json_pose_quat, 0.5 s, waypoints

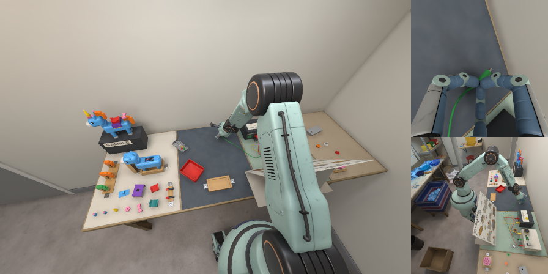R 622 -18 37, 51 7 -86, 53 -81 25, 4, tips 0 -9 132, 9 5 129, -7 7 133. Base. Camera 45 196 748, 61 -11 -78, -18 -98 0
{"arm": {"position": [0.622, -0.018, 0.037], "rotation": [0.051, 0.914, 0.304, 0.264], "gripper": 0.004, "thumb": [0.000, -0.009, 0.132], "index": [0.009, 0.005, 0.129], "middle": [-0.007, 0.007, 0.133]}, "base": [0.000, 0.000, 0.000]}

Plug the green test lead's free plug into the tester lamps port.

{"arm": {"position": [0.560, -0.076, 0.067], "rotation": [0.050, 0.916, 0.281, 0.282], "gripper": 0.000, "thumb": [0.000, -0.004, 0.129], "index": [0.009, 0.004, 0.129], "middle": [-0.001, 0.000, 0.128]}}
